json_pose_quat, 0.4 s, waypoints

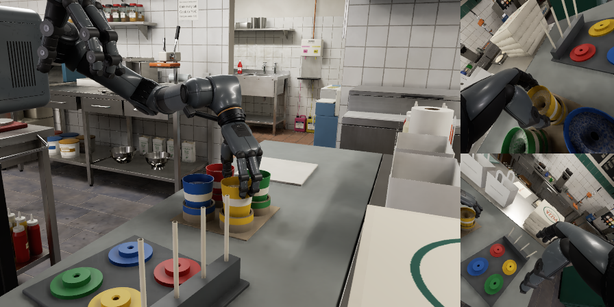R 536 -224 367, 0 0 -100, 100 0 0, 96, tips 17 -13 122, 29 106 123, 6 107 125, -18 107 121. L 668 89 103, -1 0 -100, -76 65 1, 64, tips 17 -6 124, 27 -86 125, 6 -87 124, -14 -43 56. Camera 923 -662 392, -33 91 -26, 94 34 1
{"right": {"position": [0.536, -0.224, 0.367], "rotation": [0.000, -0.708, -0.707, 0.000], "gripper": 0.096, "thumb": [0.017, -0.013, 0.122], "index": [0.029, 0.106, 0.123], "middle": [0.006, 0.107, 0.125], "ring": [-0.018, 0.107, 0.121]}, "left": {"position": [0.668, 0.089, 0.103], "rotation": [0.005, 0.421, -0.907, -0.003], "gripper": 0.064, "thumb": [0.017, -0.006, 0.124], "index": [0.027, -0.086, 0.125], "middle": [0.006, -0.087, 0.124], "ring": [-0.014, -0.043, 0.056]}}

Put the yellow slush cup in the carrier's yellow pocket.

{"left": {"position": [0.668, 0.089, 0.092], "rotation": [0.004, 0.422, -0.907, -0.003], "gripper": 0.049, "thumb": [0.017, -0.018, 0.124], "index": [0.027, -0.081, 0.125], "middle": [0.006, -0.080, 0.123], "ring": [-0.013, -0.043, 0.056]}}
